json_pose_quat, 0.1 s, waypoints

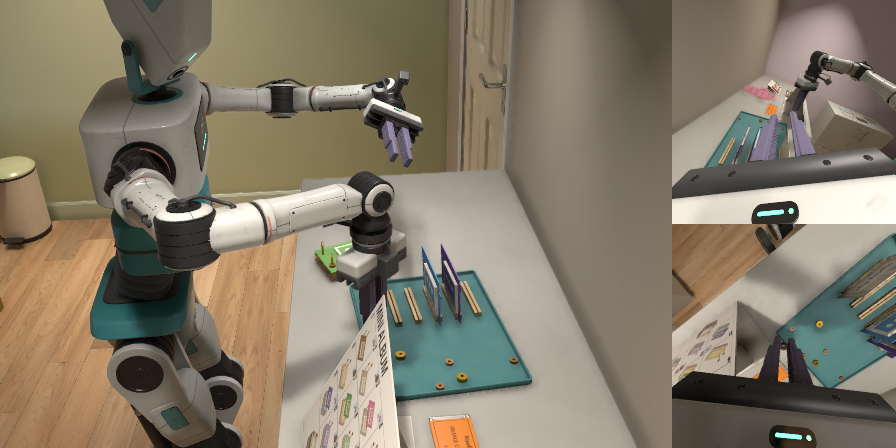R 441 -398 973, 0 0 -100, 73 68 0, 13. L 553 -19 1119, -5 -98 -20, -88 -6 48, 22. Base. Camera 325 -1433 1761, 5 87 -49, 99 -9 -6
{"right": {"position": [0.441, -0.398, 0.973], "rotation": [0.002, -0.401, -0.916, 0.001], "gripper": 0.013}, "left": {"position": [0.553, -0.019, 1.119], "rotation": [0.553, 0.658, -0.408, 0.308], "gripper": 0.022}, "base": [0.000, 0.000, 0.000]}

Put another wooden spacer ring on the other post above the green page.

{"right": {"position": [0.437, -0.388, 0.983], "rotation": [-0.003, -0.399, -0.917, 0.002], "gripper": 0.000}, "left": {"position": [0.557, -0.029, 1.109], "rotation": [0.553, 0.659, -0.407, 0.309]}, "base": [0.000, 0.000, -0.001]}
